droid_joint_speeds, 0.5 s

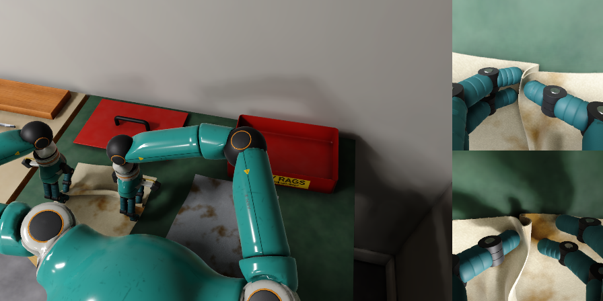R joints 142 10 -88 88 -71 75 97, 320 196 14, -2 1 -100, -99 -13 2, 24, tips 0 -16 139, 12 34 145, -12 17 142. L joints 131 133 -103 139 -82 85 39, 293 416 12, -2 0 -100, 99 13 -2, 3, tips 0 6 136, 12 -12 141, -12 -17 142. Torso joints 337. Base. Camera -151 -229 924, 62 21 -75, 33 -94 1

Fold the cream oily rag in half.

[0.00, 0.00, 0.00, 0.00, 0.00, 0.00, 0.00, 1.00, 0.000, 0.025, -0.005, 0.000, -0.029, -0.006, 0.000, -0.032, -0.007, 0.00, 0.00, 0.00, 0.00, 0.00, 0.00, 0.00, 1.00, 0.000, -0.015, -0.002, 0.000, 0.019, -0.003, 0.000, 0.018, -0.003, 0.000, 0.000, 0.000, 0.000]
